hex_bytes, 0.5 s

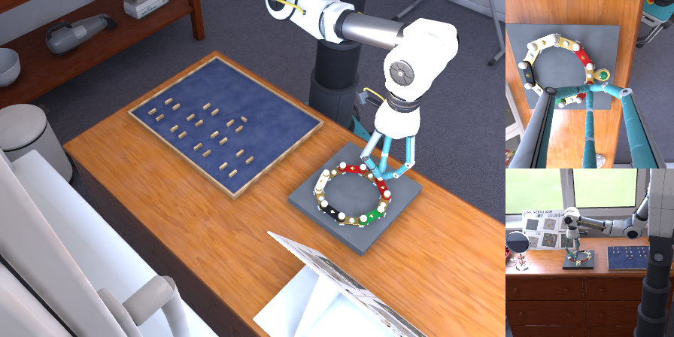R 258 778 615, 1 100 0, 96 -1 28, 0, tips 0 -6 200, 5 3 201, -6 3 201. Base. Camera 837, -2 78 63, 100 3 0

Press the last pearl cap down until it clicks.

80B7FC86B800800800FFF8008267ED7C67DB7E383C7E77E3800800800
